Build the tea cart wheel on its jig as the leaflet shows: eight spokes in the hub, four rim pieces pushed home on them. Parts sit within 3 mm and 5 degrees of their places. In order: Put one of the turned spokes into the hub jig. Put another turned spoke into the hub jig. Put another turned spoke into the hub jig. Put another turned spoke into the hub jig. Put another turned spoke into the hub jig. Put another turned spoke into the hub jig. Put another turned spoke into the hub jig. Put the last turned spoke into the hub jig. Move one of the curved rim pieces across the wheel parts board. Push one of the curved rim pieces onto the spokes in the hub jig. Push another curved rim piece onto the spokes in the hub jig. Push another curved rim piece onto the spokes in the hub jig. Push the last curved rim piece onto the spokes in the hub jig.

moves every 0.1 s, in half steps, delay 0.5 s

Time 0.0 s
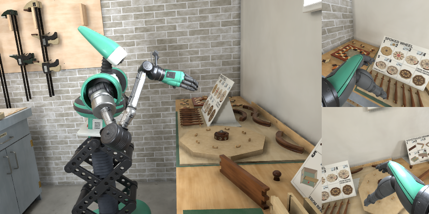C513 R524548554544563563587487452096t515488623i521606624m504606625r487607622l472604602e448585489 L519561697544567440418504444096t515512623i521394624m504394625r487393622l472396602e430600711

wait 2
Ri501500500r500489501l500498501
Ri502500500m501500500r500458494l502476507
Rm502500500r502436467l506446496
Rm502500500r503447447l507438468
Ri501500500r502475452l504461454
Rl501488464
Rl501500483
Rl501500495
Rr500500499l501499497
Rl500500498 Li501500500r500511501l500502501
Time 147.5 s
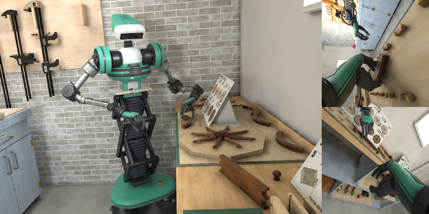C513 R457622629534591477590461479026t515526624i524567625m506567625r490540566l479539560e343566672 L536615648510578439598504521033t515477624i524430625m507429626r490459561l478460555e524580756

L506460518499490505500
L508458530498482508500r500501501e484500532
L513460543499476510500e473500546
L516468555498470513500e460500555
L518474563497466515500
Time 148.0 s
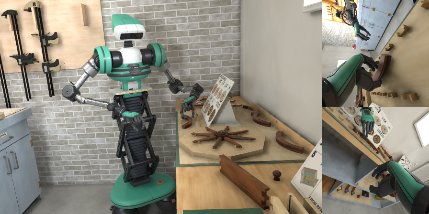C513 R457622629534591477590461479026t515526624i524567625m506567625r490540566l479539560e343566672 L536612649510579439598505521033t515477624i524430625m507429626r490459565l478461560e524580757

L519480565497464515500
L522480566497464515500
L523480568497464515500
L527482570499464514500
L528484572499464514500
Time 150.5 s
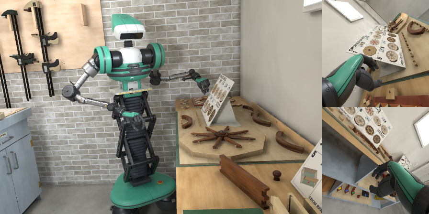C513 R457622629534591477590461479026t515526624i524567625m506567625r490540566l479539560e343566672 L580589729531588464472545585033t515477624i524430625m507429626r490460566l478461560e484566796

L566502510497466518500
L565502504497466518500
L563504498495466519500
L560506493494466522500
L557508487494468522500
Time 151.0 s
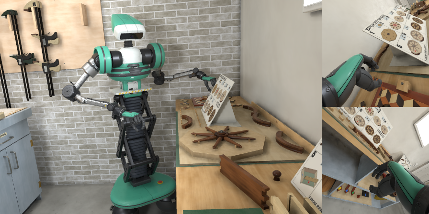C513 R457622629534591477590461479026t515526624i524567625m506567625r490540566l479539560e343566672 L595589736528591469443542571033t515477624i524430625m507429626r490460566l478461560e492566796

L556508481494468522500
L554510478492468523500
L552512474492468523500
L548514472492470523500
L546514468491470521500
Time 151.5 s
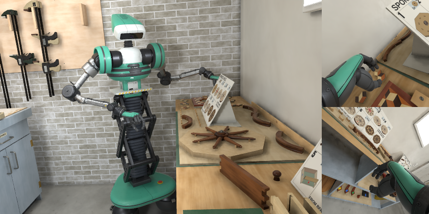C513 R457622629534591477590461479026t515526624i524567625m506567625r490540566l479539560e343566672 L612590737520594472419532548033t515477624i524430625m507429626r490460566l478461560e506567793

L544516468492468518500
L542516464492466518500
L540518461493464516500
L539520459493464516500
L536522458494464513500
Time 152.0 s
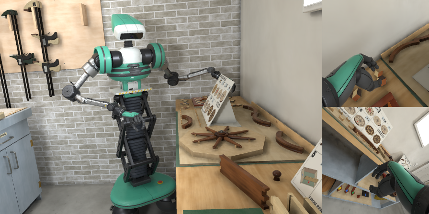C513 R457622629534591477590461479026t515526624i524567625m506567625r490540566l479539560e343566672 L626593731507595469403514519033t515477624i524430625m507429626r490460566l478461560e524567783

L535522457497464511500
L532524456499462510500
L529524455501462509500
L526522457502464508500
L522520462504466507500
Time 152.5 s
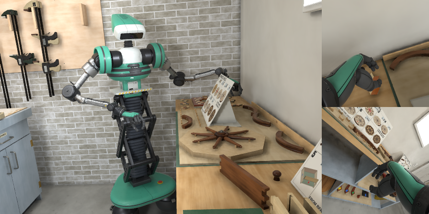C513 R457622629534591477590461479026t515526624i524567625m506567625r490540566l479539560e343566672 L637598721502593463401498488033t515477624i524430625m507429626r490460566l478461560e536567770

L517516469505474504500
L512512477504482502500
L506506487503490501500
hold
L500500500500498500500
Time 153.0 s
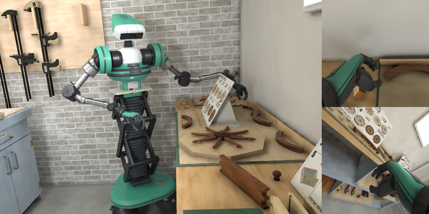C513 R457622629534591477590461479026t515526624i524567625m506567625r490540566l479539560e343566672 L645604710506593464410489457033t515477624i524430625m507429626r490460566l478461560e544565754

hold
hold
hold
L498504497499500498500
L498508492
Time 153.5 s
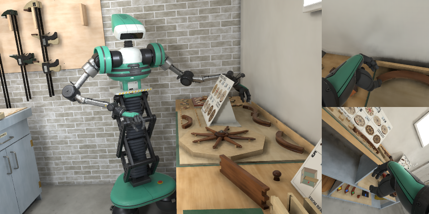C513 R457622629534591477590461479026t515526624i524567625m506567625r490540566l479539560e343566672 L647607706509594467416489446033t515477624i524430625m507429626r490460566l478461560e546564748

L497516488496498498500
L498520485495496496500
L496524486495496496500
L497522490498498497500
L497520495
L499518498
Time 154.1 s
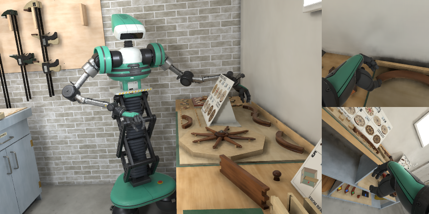C513 R457622629534591477590461479026t515526624i524567625m506567625r490540566l479539560e343566672 L647608705510594467417489446033t515477624i524430625m507429626r490460566l478461560e546565748

L502514499
L500508500
L500502500
hold
hold
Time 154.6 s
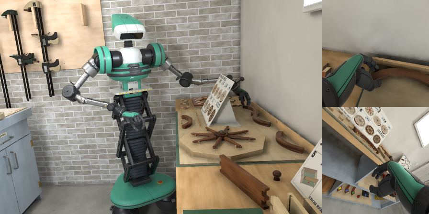C513 R457622629534591477590461479026t515526624i524567625m506567625r490540566l479539560e343566672 L647613702513593464418490444033t515477624i524430625m507429626r490460566l478461560e544566746

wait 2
L500500500t500494500i500505500m500506500
Lt500489500
Lt500493500i500505500m500506500
L500500500t500496500i500505500m500506500
Lt500501500i500505500m500501500
Lt501493498i499502499m499503498
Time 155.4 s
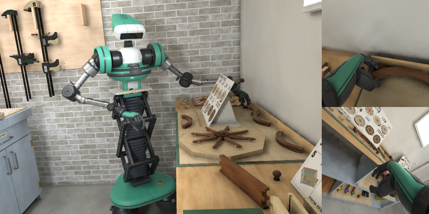C513 R457622629534591477590461479026t515526624i524567625m506567625r490540566l479539560e343566672 L647615702513593464418490444033t515477624i524430625m507429626r490460566l478461560e544567746

Lt502486496i499504498m499505497r500500497l501499498
Lt502480494i499506498m499508497
Li499507498m500508497r500500497l501499497
Lt502483495r500500497l501500497
L499500503500502500500i499508498m500509497
L499500503500506500500r500500497l500500498
L499500505500510500500r500500497l500500498
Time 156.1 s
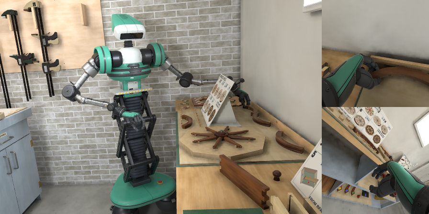C513 R457622629534591477590461479026t515526624i524567625m506567625r490540566l479539560e343566672 L647615702513593464418490444019t515470624i524436625m506435625r490460565l478461559e544566746

L498500508500518500500
L497500511500522500500t501483495r500499497l500499498
L497500511500524500500
L497500511500526500500
L497500511498526501500m499508497r500499499l500499498
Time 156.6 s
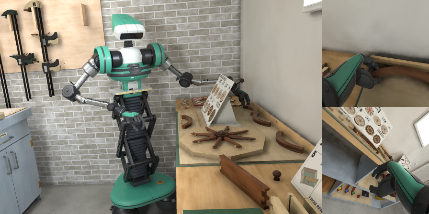C513 R457622629534591477590461479026t515526624i524567625m506567625r490540566l479539560e343566672 L647615702512593464416490447018t515469624i524436625m507436625r490460560l479460555e544567747

L497500511498526501500
L498500508500524500500
L498500508500520500500t500483495r500499499
L499500505500514500500
L498500504500510500500
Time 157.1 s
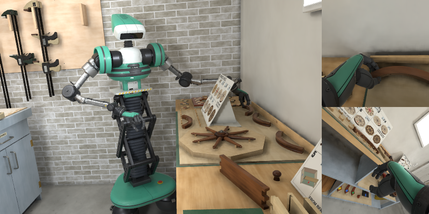C513 R457622629534591477590461479026t515526624i524567625m506567625r490540566l479539560e343566672 L646615705505593463407491465018t516469624i524436625m507436625r490459557l478459553e543566753

hold
hold
hold
hold
hold
